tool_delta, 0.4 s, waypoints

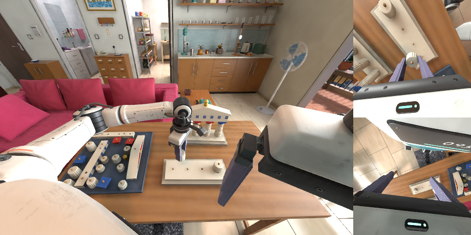R 138 219 41, 0 100 0, -87 0 49, 128. L 20 479 338, 1 100 0, -47 0 -88, 41. Base. Camera 593, 0 61 79, 100 0 0

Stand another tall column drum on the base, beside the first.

R500500500500500500500 L593482509501500498488 B500500500
